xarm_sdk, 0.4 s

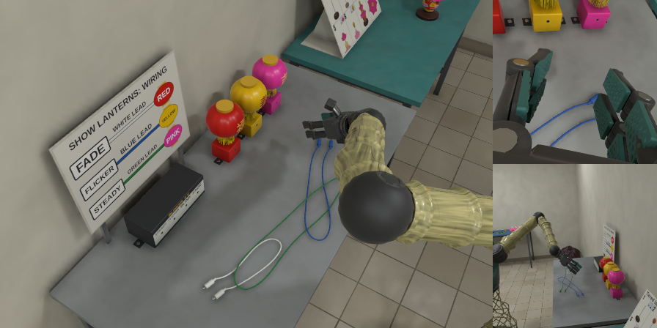R 249 -835 171, 4 -77 -63, -100 -5 0, 57. Base. Camera 924 -45 1142, -32 -58 -75, -88 47 1
arm.set_servo_cartesian([248.6, -834.9, 171.0, -179.8, -50.8, -87.1])
arm.set_gripper_position(433)
base.move(0.0, 0.0, 0.0)

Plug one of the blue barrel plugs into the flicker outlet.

arm.set_servo_cartesian([223.7, -856.6, 137.6, -179.9, -58.4, -103.5])
arm.set_gripper_position(402)
base.move(-0.1, 0.0, 0.0)
